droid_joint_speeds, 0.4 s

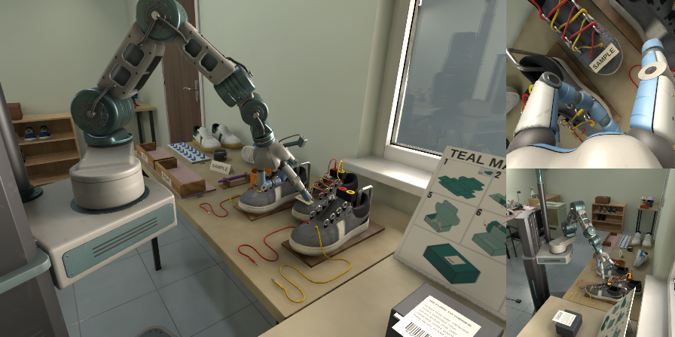R joints -57 112 32 110 -14 17 152, 478 -193 102, 39 -14 -91, -85 32 -41, 0, tips 0 -7 128, 111 0 149, 0 8 128, -110 0 149. Torso joints 587. Base. Camera -229 -583 456, 77 54 -35, 58 -82 0

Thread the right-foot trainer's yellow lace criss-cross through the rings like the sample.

[0.43, -0.07, -0.28, -0.23, -0.04, 1.08, 0.01, 1.00, 0.000, 0.002, -0.003, -0.013, 0.000, 0.007, 0.000, -0.005, -0.006, 0.011, 0.000, 0.006, 0.000, 0.000, 0.000, 0.000]
